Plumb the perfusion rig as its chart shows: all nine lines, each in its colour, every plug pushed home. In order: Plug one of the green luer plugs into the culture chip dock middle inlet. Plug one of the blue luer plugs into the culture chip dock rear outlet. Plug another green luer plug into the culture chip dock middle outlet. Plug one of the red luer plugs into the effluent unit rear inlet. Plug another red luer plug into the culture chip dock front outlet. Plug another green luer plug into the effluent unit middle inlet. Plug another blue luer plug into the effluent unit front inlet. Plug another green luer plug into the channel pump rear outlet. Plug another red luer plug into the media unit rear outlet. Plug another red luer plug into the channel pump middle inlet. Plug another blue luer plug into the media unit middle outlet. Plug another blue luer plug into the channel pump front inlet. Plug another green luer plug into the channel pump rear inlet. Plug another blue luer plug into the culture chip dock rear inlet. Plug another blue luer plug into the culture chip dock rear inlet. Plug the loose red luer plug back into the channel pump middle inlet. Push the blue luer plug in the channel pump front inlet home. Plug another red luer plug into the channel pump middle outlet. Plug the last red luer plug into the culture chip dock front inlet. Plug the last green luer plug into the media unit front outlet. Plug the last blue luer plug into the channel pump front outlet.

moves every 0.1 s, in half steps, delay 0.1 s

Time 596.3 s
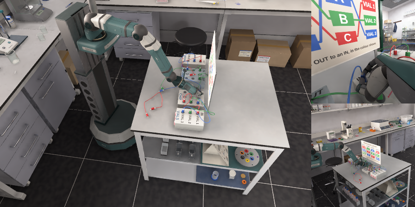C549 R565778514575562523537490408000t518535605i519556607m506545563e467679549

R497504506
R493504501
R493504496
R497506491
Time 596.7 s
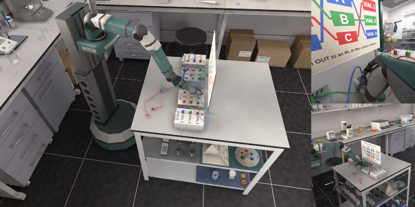C549 R565778515575562523537490408000t517535605i519556608m506545563e468678549

R503506494
R506506497
R504506501
R499508504
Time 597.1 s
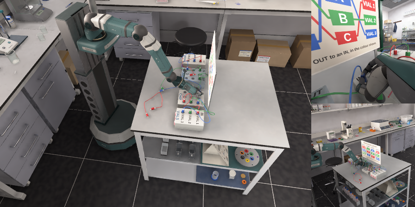C549 R566778514575562523537490408000t519535605i519556607m506545563e467679549

R491510503
R484512501
hold
hold
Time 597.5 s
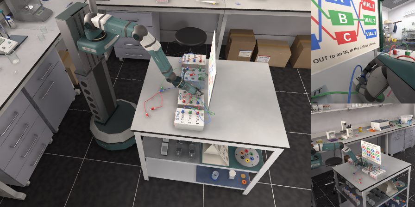C549 R565778514575562523537489408000t519535605i519556607m506545563e467679549

R491512503501500501500
hold
hold
R494508503
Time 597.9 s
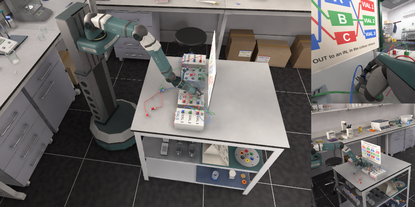C549 R564778514575562523537489408000t520535605i519556608m506545563e467679549

R494502503
R494494503
R499486501
R501486501
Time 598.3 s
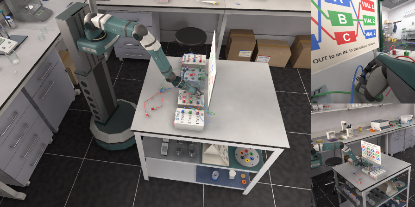C549 R564778514575562523537490408000t519535606i519556608m506545563e467678549

R507488499
R506496500
hold
hold
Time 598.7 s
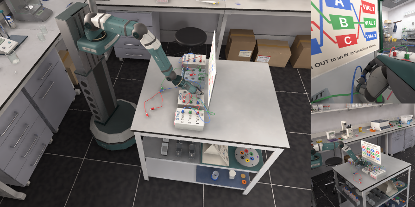C549 R565776514575562523537490408000t518535605i519556608m506545563e467676549

R500498500
hold
hold
R501508499
R501514499
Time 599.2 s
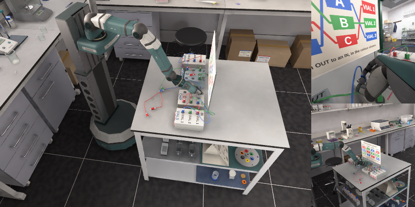C549 R565775514575562523537490408000t518535605i519556608m506545563e467676549

R500514500
R500510500
R500506500
R500506500
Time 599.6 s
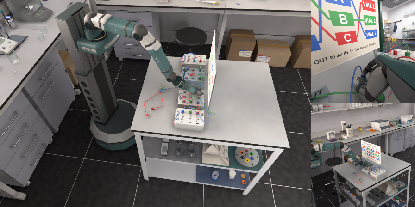C549 R565778514575562523537490408000t519535605i519556608m506545563e467678549

R503506503
R501506507500498500500
R496504504
R492504500500500500500
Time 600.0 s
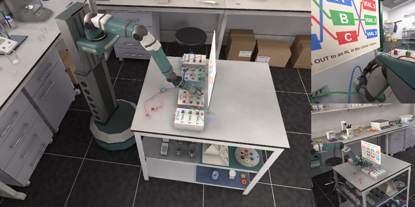C549 R565778515575562523537490408000t518535605i519556608m506545563e467679549

R494506494
R497506491
R503506494
R507506499
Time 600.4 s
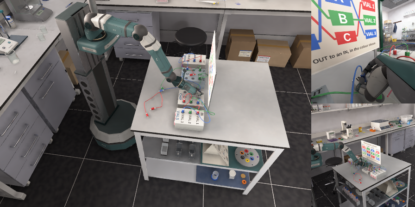C549 R565778514575562523537490408000t519535605i519556608m506545563e467679549

R504506501
R499508504
R491510503
R486512500
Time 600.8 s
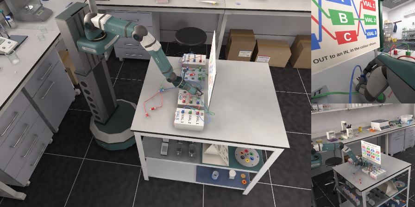C549 R565778514575562523537489408000t519535605i519556608m506545563e467679549

R487512501
R490514501501500501500
hold
hold
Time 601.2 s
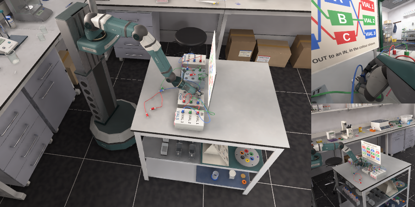C549 R564778514575562522537489408000t520535605i519556608m506545563e467679549

R494508503
R494502503
R494494503
R497486503
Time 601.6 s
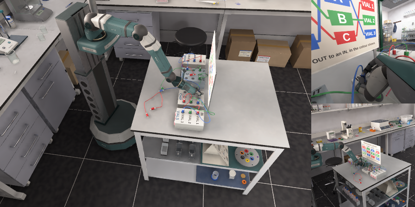C549 R564778514575562523537490408000t520535605i519556608m506545563e467678549

R501486501
R506486500
R506494500
hold
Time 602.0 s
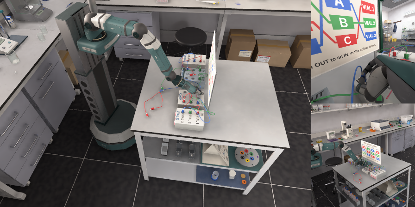C549 R565775514575562523537490408000t519535605i519556608m506545563e467676549

hold
hold
R503506500
R504512501
R503512500
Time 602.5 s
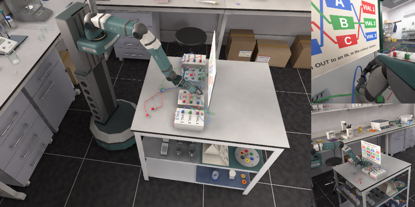C549 R565776514575562523537490408000t519535605i519556608m506545563e467676549

R500510500
R500506500
hold
R499504504
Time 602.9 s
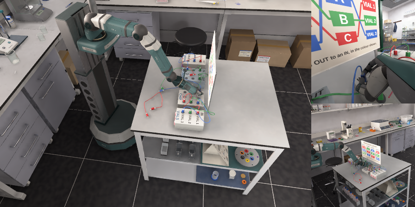C549 R565777515575562523537490408000t519535605i519556608m506545563e467678549

R496504507499498501500
R493506507
R491506506500500500500
R490506501
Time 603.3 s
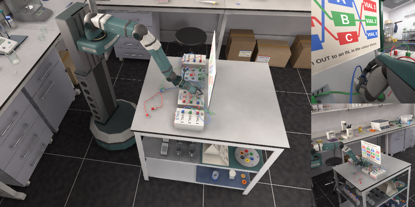C549 R565778515574563523538489408000t519535605i519556608m506545563e468678549

R490506496
R494506491501502501500
R499506490
R503506492
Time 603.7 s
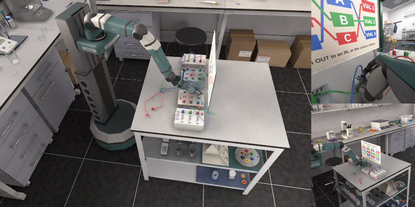C549 R564778515575563523537490408000t520535605i519556608m506545563e467677549

R506506492
R509506497
R510506502
R506506506
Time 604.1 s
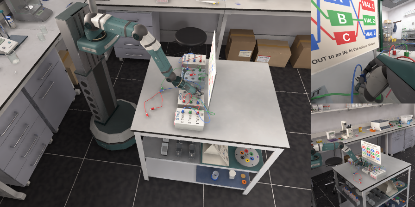C549 R565778514574563523537490408000t521535605i519556608m506545563e467678548

R500506508500498500500
R490508507
R483510503500500500500
R484512501
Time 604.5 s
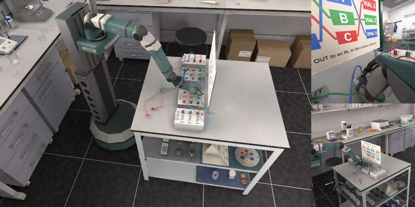C549 R565778515574563523537490408000t519536605i519556608m506545563e467679549

hold
hold
hold
hold
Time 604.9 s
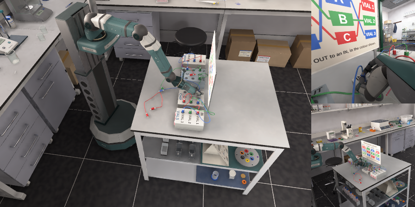C549 R564778514575562523537489408000t520536605i519556608m506545563e467678549

hold
hold
R491508503
R491502503
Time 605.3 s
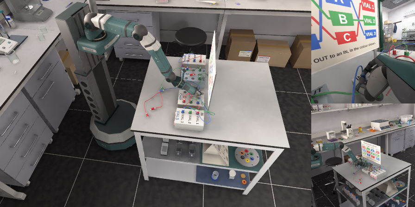C549 R564778514575562523537489408000t520536605i519556608m506545563e467678549

R493494501
R496488501
R499488501
R506488500
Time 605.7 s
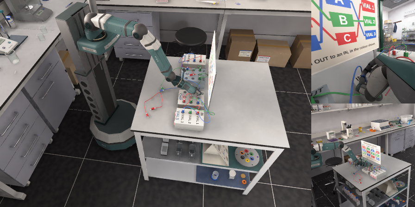C549 R564777515574563523537490408000t518536605i519556608m506545563e467676549

R507494499
hold
hold
hold
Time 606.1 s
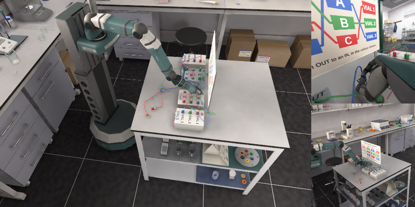C549 R565775515574563523537490408000t518536605i519556608m506545563e467675549

R501506501
R501512501
R501514501
R501512501
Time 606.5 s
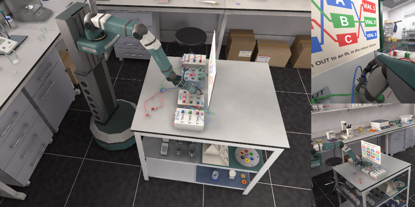C549 R565777515574563523537490408000t518536605i519556608m506545563e467677549

hold
R499504501500500500500
R499504504
R498504507
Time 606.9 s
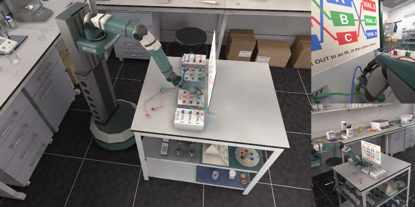C549 R565778515575563523537490408000t518536605i519556608m506545563e468678549

R496506504
R492506500
R493506496
R496506493
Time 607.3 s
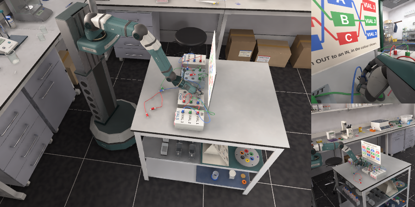C549 R565778515575562523537489408000t518536605i519556608m506545563e468678549

R500506494
R504506499
R503508503
R499508504
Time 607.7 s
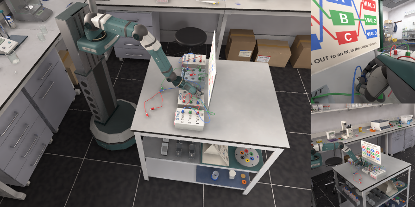C549 R565778515575563523537490408000t518536605i519556608m506545563e467679549

R490510501
R486512500
R486512500
hold
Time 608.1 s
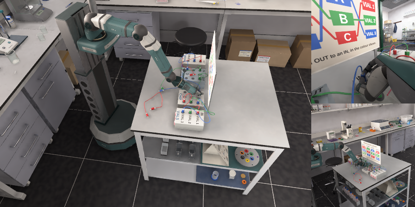C549 R565778515575562523537489408000t519536605i519556608m506545563e467679549

hold
R491512503501500501500
hold
R487508501
R486504500501502501500
